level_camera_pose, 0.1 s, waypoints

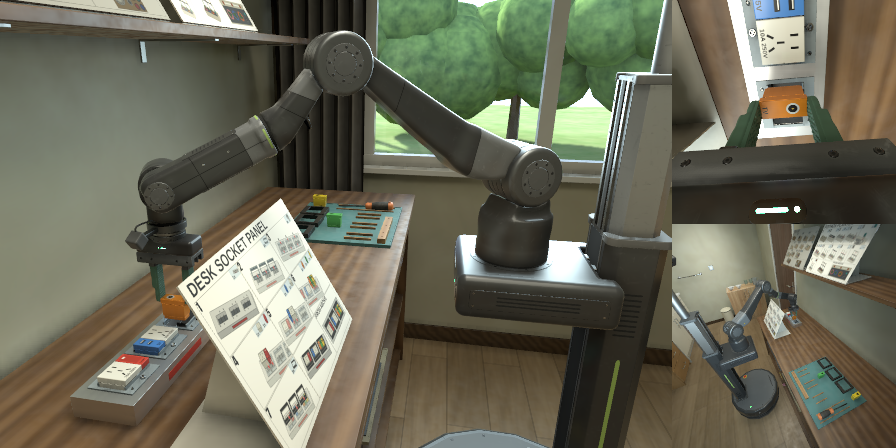R -310 435 866, -1 100 0, -98 -1 20, 49. Base. Camera 541, 0 32 95, 100 0 0
R423609467499600500402499520049 B500500500

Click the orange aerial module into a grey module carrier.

R423609467500600500402499520039
